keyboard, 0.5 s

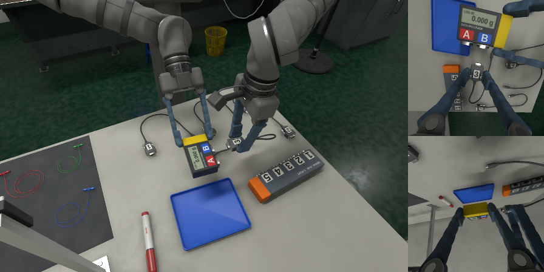R -17 441 351, 23 68 -70, 95 0 31, 59. L 95 437 342, -8 100 -2, -33 0 94, 29. Camera 568, 1 78 63, 100 -2 0

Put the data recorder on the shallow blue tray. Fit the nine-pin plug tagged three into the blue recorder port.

R> d1 r1 s1 x10 L> a13 r1 s5 x29
